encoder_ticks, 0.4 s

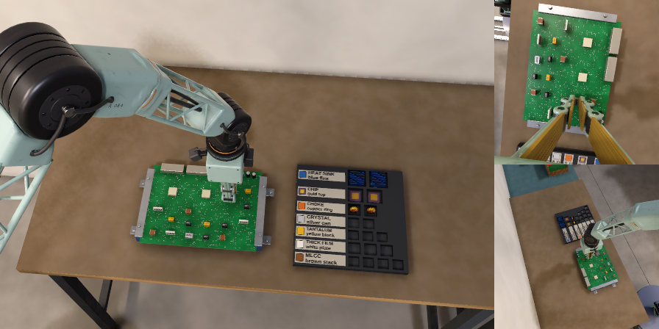R joints 45 42 106 0 33 46, 564 -536 928, 0 0 -100, 100 -1 0, 11. Torso joints 153. Base. Camera -82 -637 2223, 49 4 -87, 7 -100 -1
2561,2521,3249,2047,2424,2567,11,153,0,0,2048

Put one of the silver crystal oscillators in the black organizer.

2586,2515,3202,2047,2478,2542,0,153,0,0,2048
